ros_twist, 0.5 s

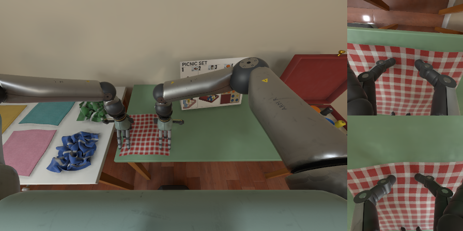R 475 45 20, 1 1 -100, -100 2 -1, 35, tips 0 -27 145, 23 103 129, 0 26 147, -23 102 129. L 475 262 20, -1 1 -100, 100 0 -1, 35, tips 0 27 145, 23 -102 129, 0 -25 147, -23 -102 129. Base. Head 0 54. Camera 129 2 669, 58 0 -81, 0 -100 0

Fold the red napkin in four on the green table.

right_twist: {linear: {x: 0.000, y: -0.002, z: -0.005}, angular: {x: 0.00, y: 0.00, z: 0.00}}
right_gripper: {position: 0.027}
right_thumb: {thumb_x: 0.000, thumb_y: 0.010, thumb_z: 0.000}
right_index: {index_x: 0.000, index_y: 0.000, index_z: 0.000}
right_middle: {middle_x: 0.000, middle_y: -0.009, middle_z: -0.001}
right_ring: {ring_x: 0.000, ring_y: 0.000, ring_z: 0.000}
left_twist: {linear: {x: 0.000, y: 0.000, z: -0.006}, angular: {x: 0.00, y: 0.00, z: 0.00}}
left_gripper: {position: 0.026}
left_thumb: {thumb_x: 0.000, thumb_y: -0.012, thumb_z: 0.000}
left_index: {index_x: 0.000, index_y: 0.000, index_z: 0.000}
left_middle: {middle_x: 0.000, middle_y: 0.010, middle_z: 0.000}
left_ring: {ring_x: 0.000, ring_y: 0.000, ring_z: 0.000}
cmd_vel: {linear: {x: 0.000, y: 0.000}, angular: {z: 0.000}}
head: {pan: 0.00, tilt: 0.00}
